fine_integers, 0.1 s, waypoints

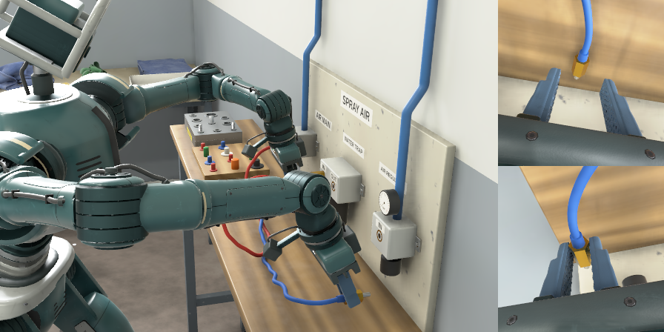R 604 -181 964, 36 14 -92, -36 93 -1, 20. L 486 259 957, 23 9 -97, -33 95 1, 45. Base. Camera 558 -1040 1528, -13 92 -37, 99 13 -1
60402,-18112,96416,-5113,27008,953,1955,48633,25889,95652,-4771,28544,706,4454,0,0,0

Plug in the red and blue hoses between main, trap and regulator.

60367,-18071,96428,-5042,27031,925,36,49311,26079,93048,-4781,28538,714,3254,91,41,-2
